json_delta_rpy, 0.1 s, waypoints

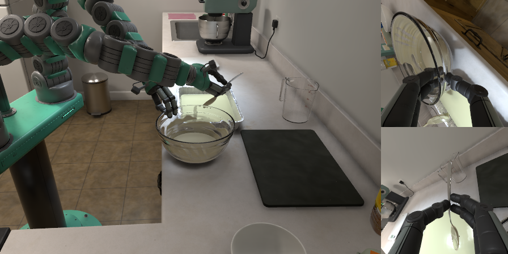R 861 47 186, 62 70 -36, 44 -69 -57, 0, tips 0 3 141, 12 18 146, -12 18 146. L 702 -60 96, 60 -29 -75, -59 47 -66, 1, tips 0 8 144, 12 -9 147, -12 -9 146. Camera 996 -953 597, -21 84 -51, 97 25 2

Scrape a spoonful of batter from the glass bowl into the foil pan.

{"right": {"position": {"x": -10.7, "y": 16.1, "z": 8.3}, "rotation": {"roll": -6.5, "pitch": -14.9, "yaw": 8.5}, "thumb": {"thumb_x": 0.0, "thumb_y": 2.5, "thumb_z": -0.8}, "index": {"index_x": 0.0, "index_y": -7.8, "index_z": -2.2}, "middle": {"middle_x": 0.0, "middle_y": -10.5, "middle_z": -3.4}}, "left": {"position": {"x": -0.1, "y": 0.2, "z": 0.0}, "rotation": {"roll": -0.5, "pitch": -0.4, "yaw": -0.3}, "thumb": {"thumb_x": 0.0, "thumb_y": -15.7, "thumb_z": -6.4}, "index": {"index_x": 0.0, "index_y": 26.0, "index_z": -16.0}, "middle": {"middle_x": 0.0, "middle_y": 26.6, "middle_z": -17.4}}}
